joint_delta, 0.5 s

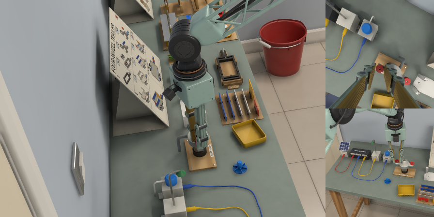R joints 12 59 64 0 57 150, 1005 -208 117, 0 0 -100, 31 -95 0, 29. Torso joints 165. Camera 1065 984 1196, 2 -78 -62, -99 8 -14

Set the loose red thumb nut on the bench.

R500501499501501664501
